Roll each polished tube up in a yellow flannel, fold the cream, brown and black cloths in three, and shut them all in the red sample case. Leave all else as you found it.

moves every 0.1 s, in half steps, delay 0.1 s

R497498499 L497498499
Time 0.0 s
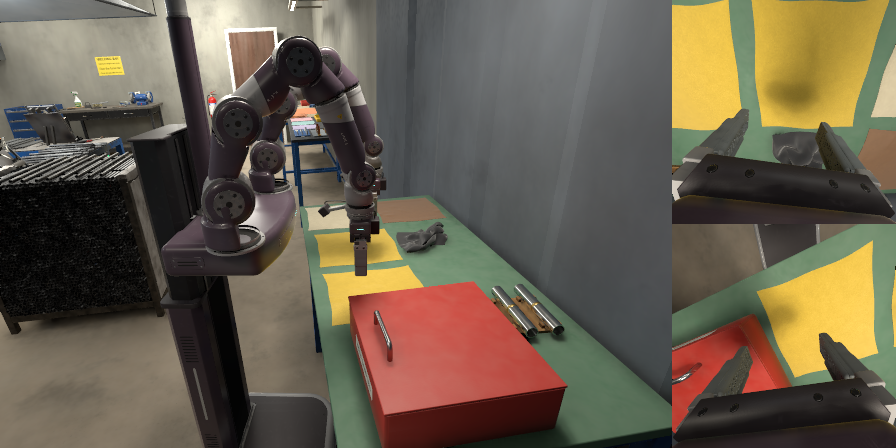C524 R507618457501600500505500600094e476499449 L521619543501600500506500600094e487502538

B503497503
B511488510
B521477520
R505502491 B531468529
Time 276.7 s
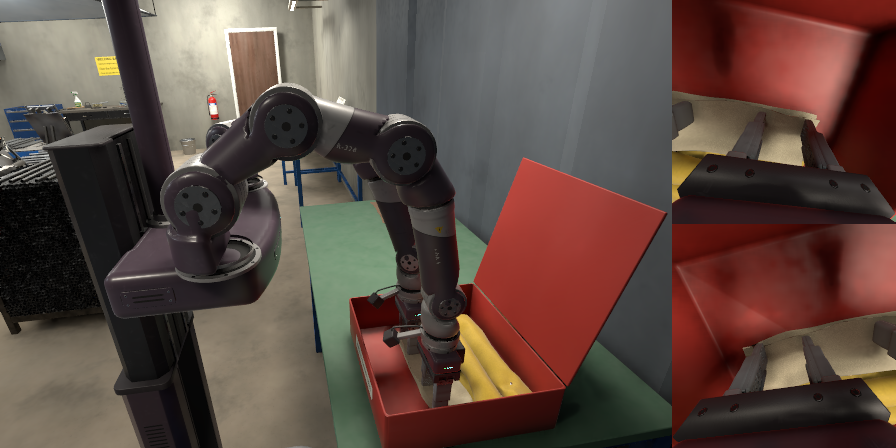C524 R538653384500600500487500599050e516529383 L533653423500600500487500599050e501535438

R500502489 L498502505
hold
hold
hold
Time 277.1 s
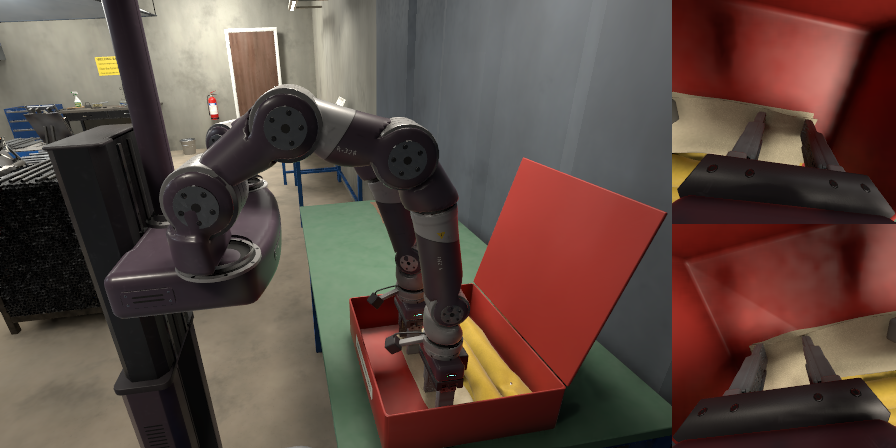C524 R539654381500600500487500599050e517530381 L533654424500600500487500599050e502536439

hold
hold
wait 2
R496476501 L498476501
R496454501 L498456501
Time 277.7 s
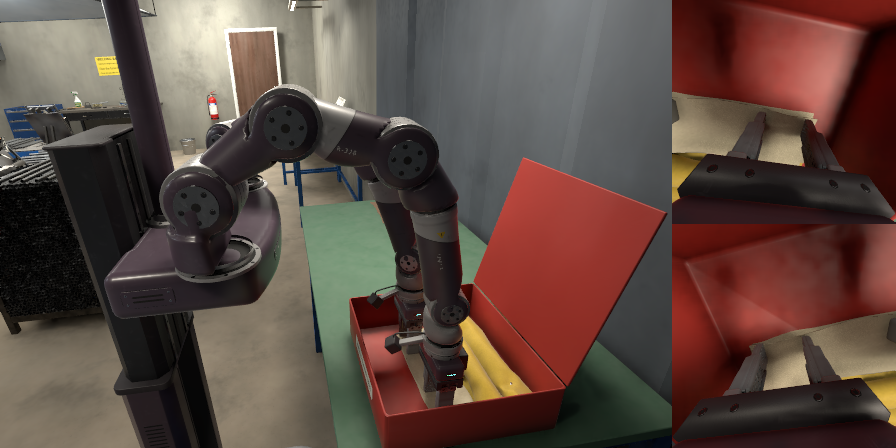C524 R538654381500600500487500599050e516530381 L533654424500600500487500599050e502536439

R501442502 L499444503
R500444500 L499444507
R502444499 L501444508
R502450499 L502450506
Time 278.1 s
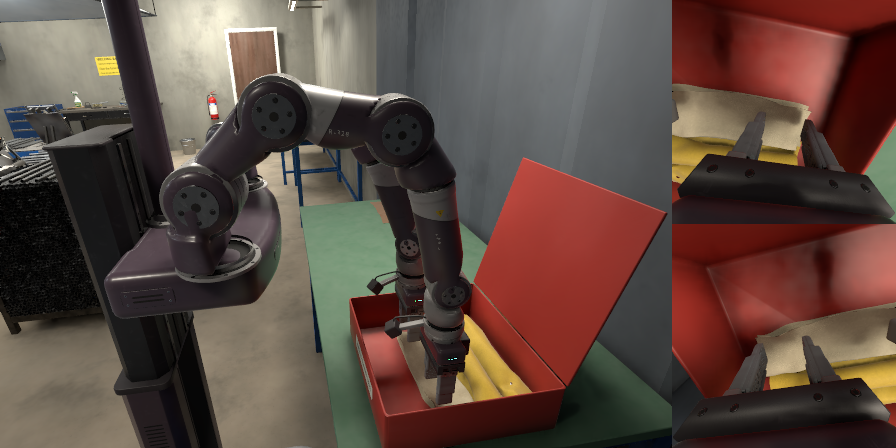C524 R539643381501600500487500599050e514521381 L533643425500600500487500599050e500526440

R503468501 L501468504
hold
hold
R498498501
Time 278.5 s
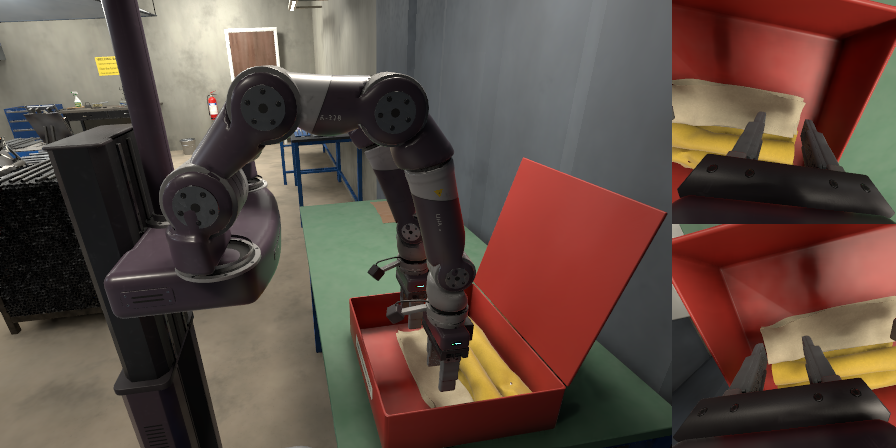C524 R539637381500600500487500599050e512515381 L533637425500600500487500599050e499521441

R496494501500500500496 L496494501500500500496
R497476503 L497476503
R496456506 L496456506
R497446508 L497446508
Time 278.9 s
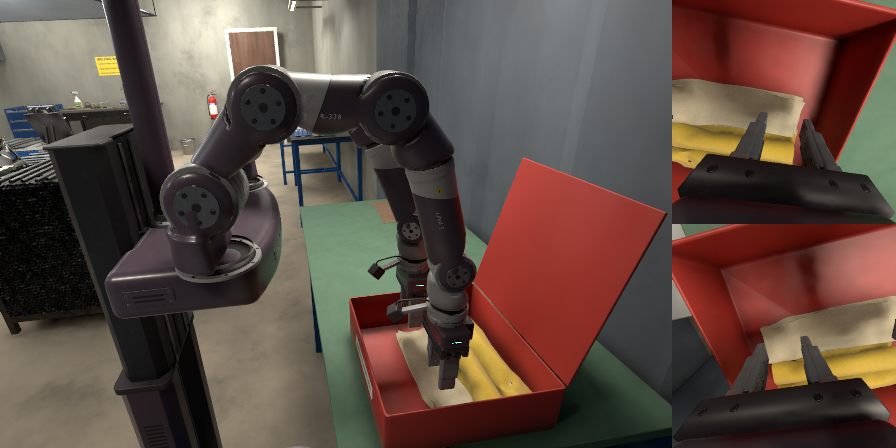C524 R539635381500600500487500599046e512513381 L533635425500600500487500599046e499519441

R496446510500498500500 L498446512500502500500
R498452522500488500500 L498452527500512500500
R500458537498478501500 L498460544500522500500
R500462543498472501500 L498464555500528500500
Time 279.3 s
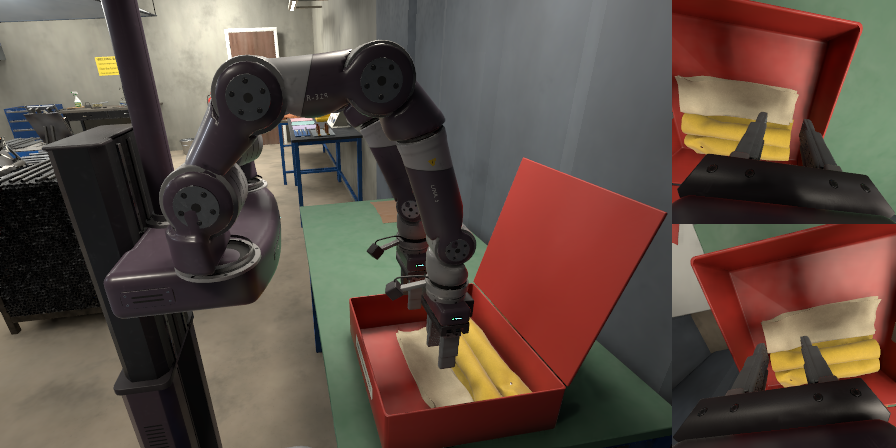C524 R539624383500600500484500599046e508505382 L533624428500600500491500600046e496510444

R499466541500474500500 L497466553501526502500
R498478527502484499500 L496478534501516502500
L498490512
R497498499501498502500
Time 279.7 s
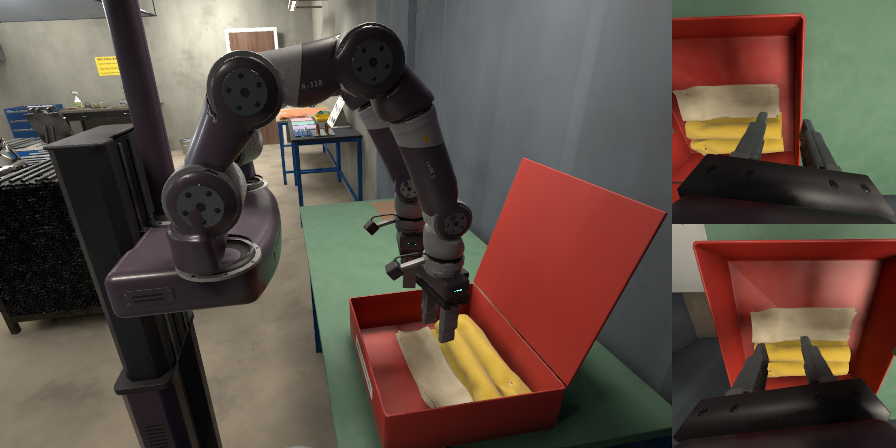C524 R539618391501600500467501595046e505500387 L533618438500600499508501600046e495504450

hold
R500498500500500500500
hold
hold
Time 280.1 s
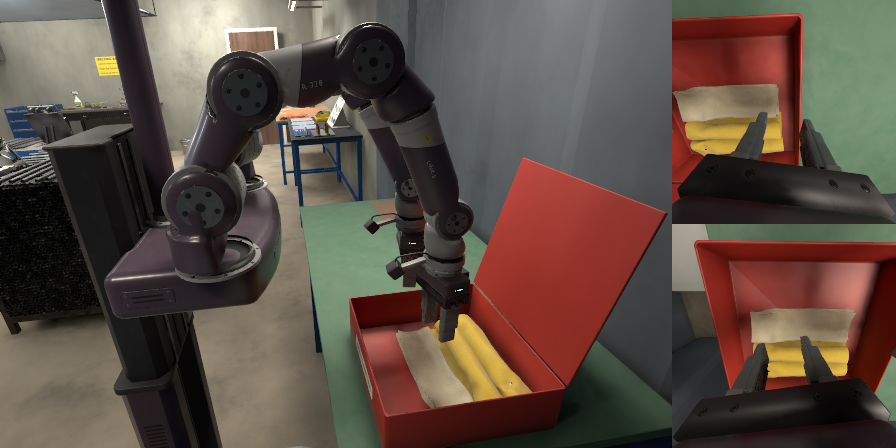C524 R539618391500600500466500594046e505500387 L533618438500600500508500600046e495504450

hold
B500502500
B501506500
B501513500
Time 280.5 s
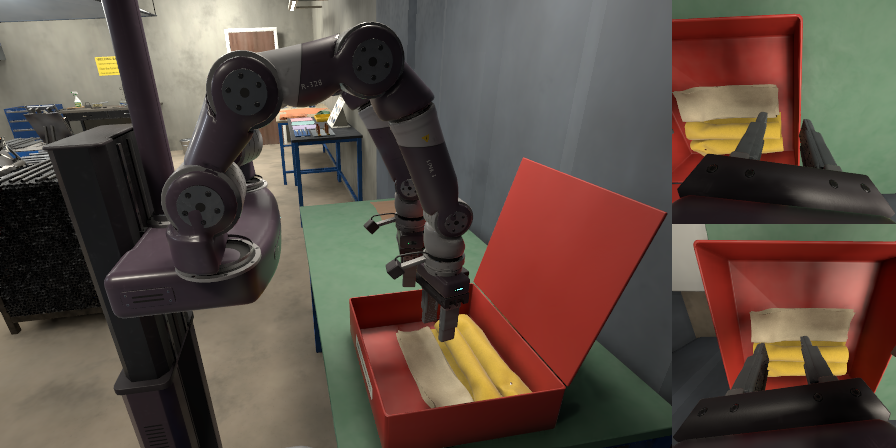C524 R539618391500600500467500594046e505500387 L533618438500600500508500600046e495504451

R498498505 B502520500
B503528500
B504534500
B504541500
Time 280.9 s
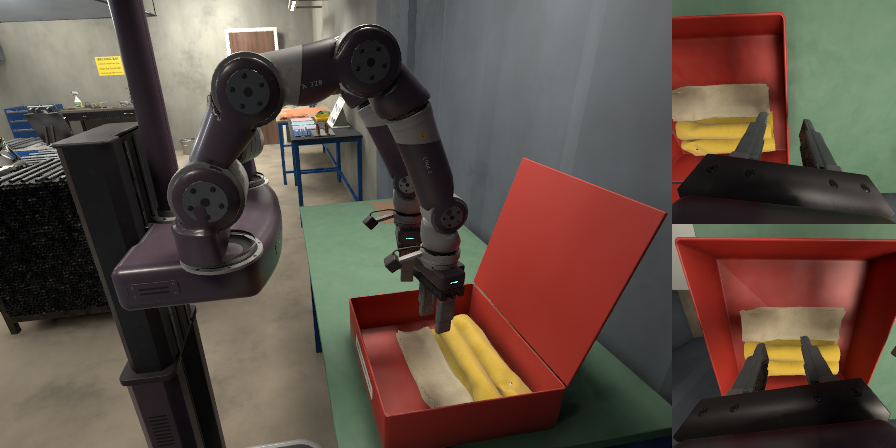C524 R539618399500600500467500594046e504500395 L533618446500600500508500600046e495504459

B505547500
B506552500
B506557501
B506561501
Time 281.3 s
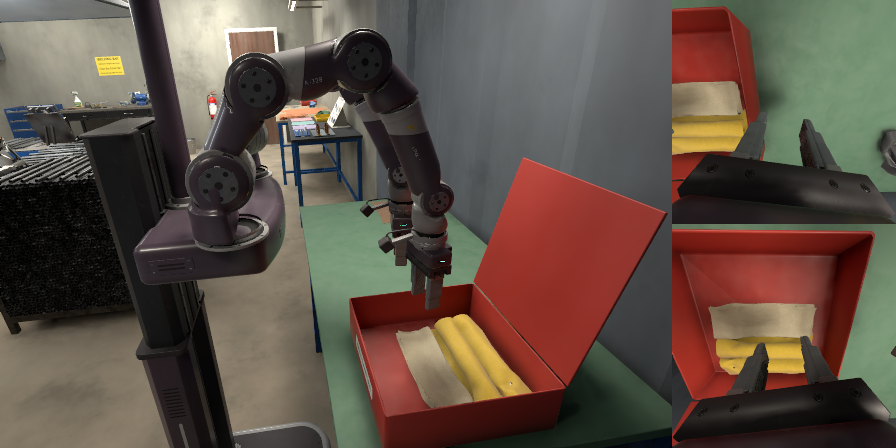C524 R538618418500600500467500594046e504500414 L532618465500600500508500600046e495504478

B507565500
B508569500
B508572500
B508573500
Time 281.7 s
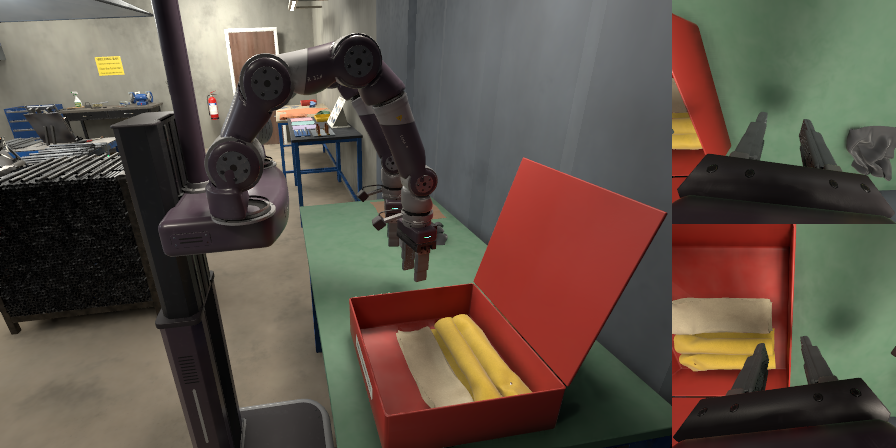C524 R537618445500600500466500594046e503500441 L531618492500600500508500600046e494504505

B508574500
B508575501
B507575501
B507574500
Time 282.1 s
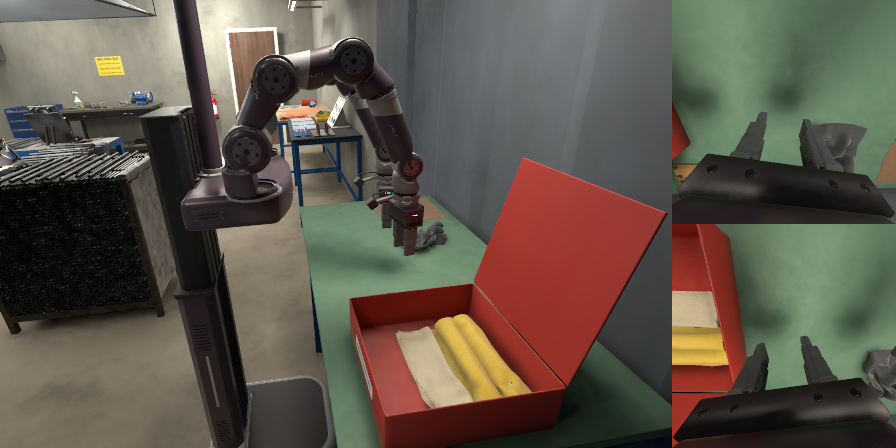C524 R537618477500600500466500594046e502500473 L531618524500600500508500600046e493504536

B508572500
B508570500
B507567501
B506563501
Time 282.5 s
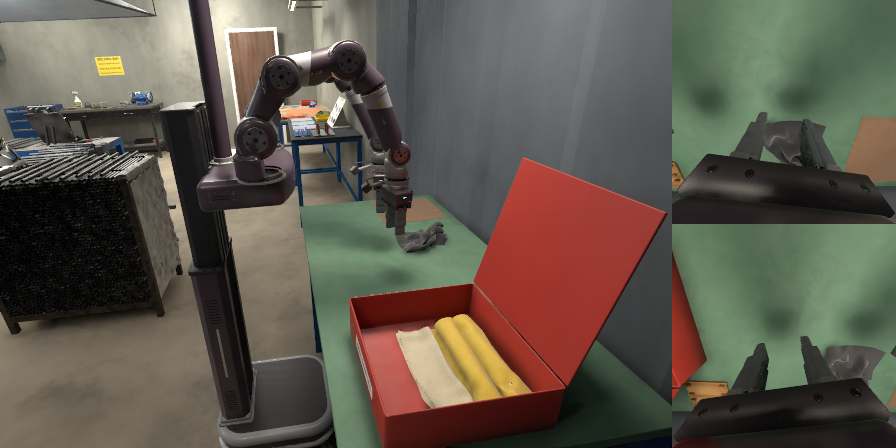C524 R535618508500600500466500594046e501500503 L529618555500600500507500600046e492504567

B506559500
B506554500
B505549500
B505543500
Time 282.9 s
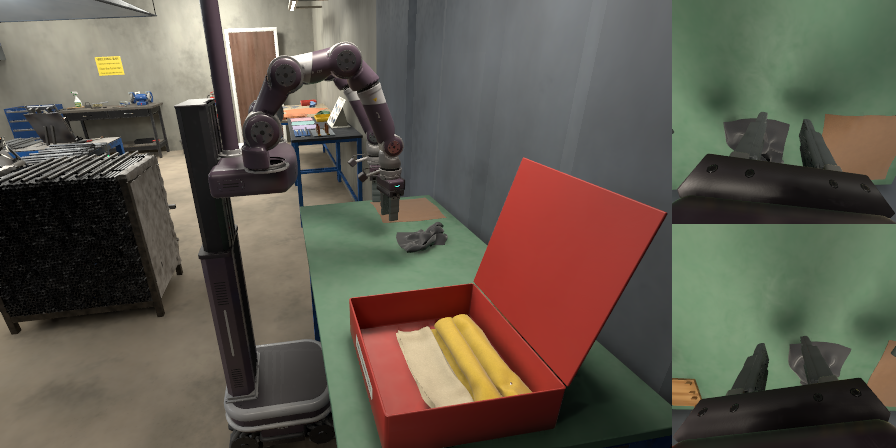C524 R534618534500600500466500594046e500500529 L528618580500600500507500600046e491504592

B504537500
B503530500
B502523500
B502516500
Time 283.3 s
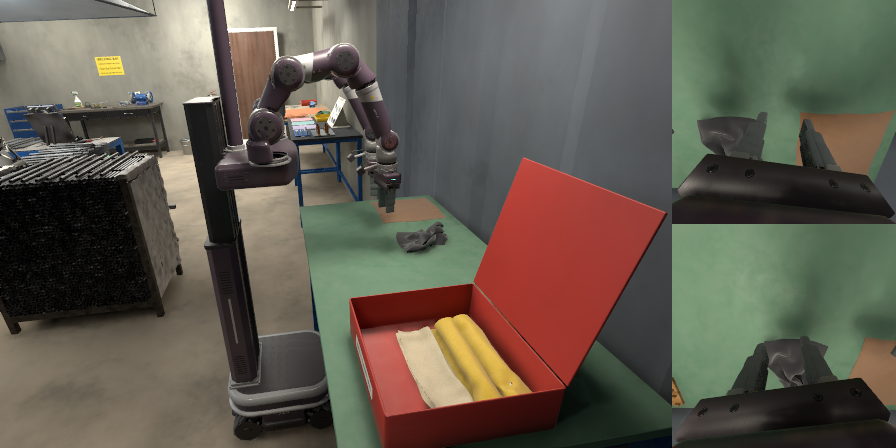C524 R534618550500600500466500594046e499500545 L528618597500600499507501600046e490504608

B501509500
hold
hold
hold
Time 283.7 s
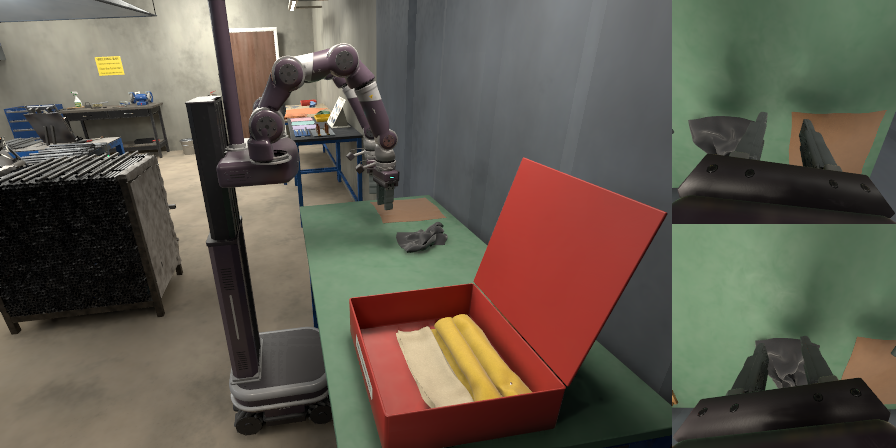C524 R534618554500600500466500594046e499500549 L528618601500600500507500600046e490504613

hold
hold
hold
R499504524500486500500 L499504524500514500500
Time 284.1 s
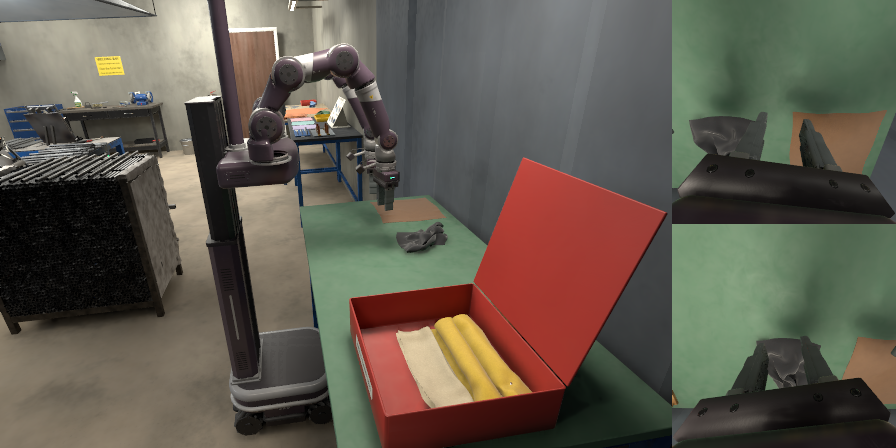C524 R534618554500600500466500594046e499500549 L528618600500600500507500600046e490504613

R501512547500472500500 L501512545500528500500
R502514559500466500500 L503514557500534500500
R500514560500466500500 L504514559500534500500
R500514560502466499500 L502514559500534500500
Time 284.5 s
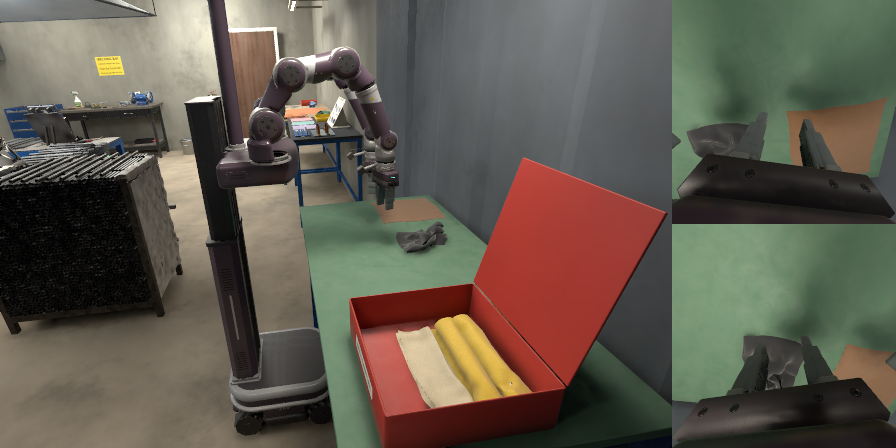C524 R535620561500600500452500588046e500502554 L528620608500600500523500597046e491505617

R501516558502466499500 L501514558500534500500
R501514558502466499500 L501514556500534500500
R501514558502466499500 L503514555499534498500
R501514558500468500500 L503514555499534498500
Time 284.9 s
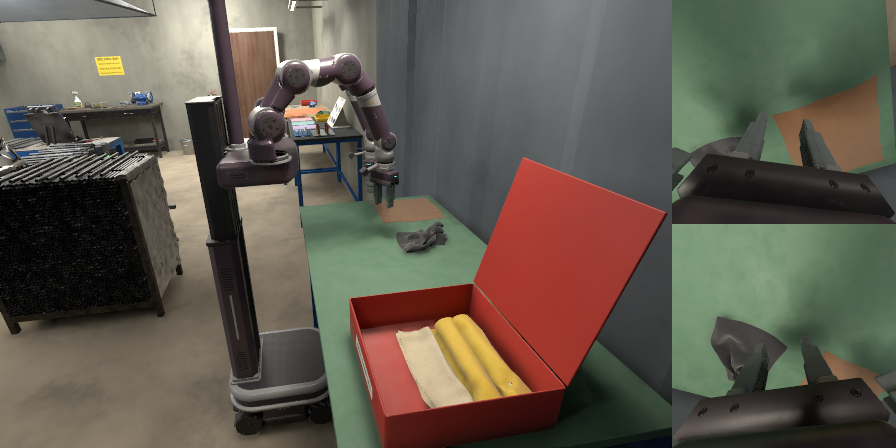C524 R535623574500600500431500573046e501507562 L529624620499600500547501588046e494507624

R501514556500468500500 L503514557502536499500
R501514558502466499500 L503514557502536499500
R503516557502466499500 L503516555500534500500
R505524556502466499500 L506524552500532500500
